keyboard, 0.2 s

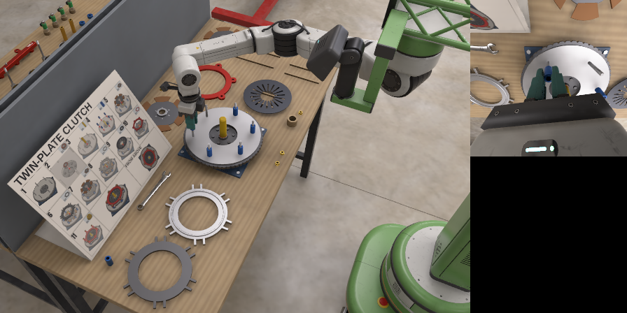R -143 1136 1037, 0 100 0, 24 0 97, 17. Base. Camera 1250, 0 79 62, 100 0 0

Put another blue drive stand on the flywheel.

> f19 x16
